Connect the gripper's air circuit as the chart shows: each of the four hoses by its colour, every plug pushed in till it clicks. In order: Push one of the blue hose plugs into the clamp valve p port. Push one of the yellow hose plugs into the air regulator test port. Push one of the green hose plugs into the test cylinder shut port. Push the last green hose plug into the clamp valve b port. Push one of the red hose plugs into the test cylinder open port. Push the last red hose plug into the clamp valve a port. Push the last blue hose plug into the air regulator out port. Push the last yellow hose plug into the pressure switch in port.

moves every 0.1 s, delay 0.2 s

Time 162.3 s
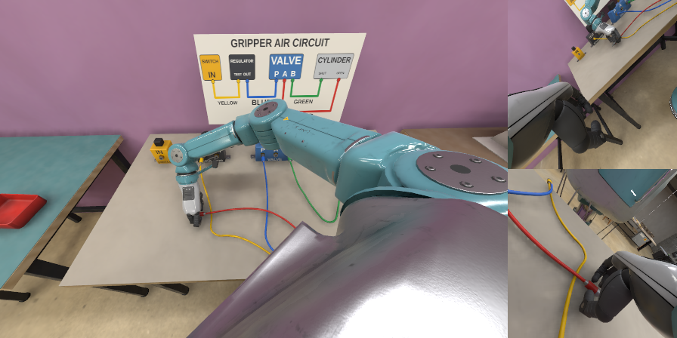C548 R453636318500600500508500400010t517529606i518565608m507544574e510557338 L384605222501600500499500400009t518470606i518435607m507457574e407538134 E458549

R500502501t500503500i500498500
Rt500505500i500496501
hold
Ri500496501
R500502501t500502500i500496500
Rt500497500i500500501
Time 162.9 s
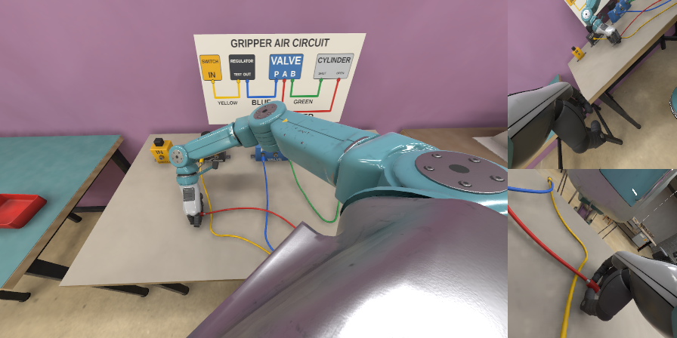C548 R453636318500600500508500400004t517533606i518561607m507544574e510557338 L384605222500600500499500400009t518470606i518435607m507457574e407538134 E458549

Rt501504497i501494497m500500498
Rt502512493i503488493m500500497
Rt502518490i503484490m500500497
Rm500500497
Rt502516492i501484492m500500497
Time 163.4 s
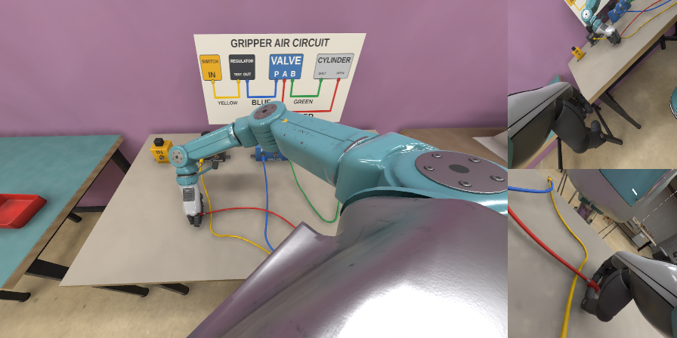C548 R453636318500600500508500400001t518535605i520558606m507544572e510557338 L384605222501600500499500400009t518470606i518435607m507457574e407538134 E458549

Rm500500497
Rm500500497
Rt503516491i503484491m500500497
R499496500
R499486500m500500497e502489504
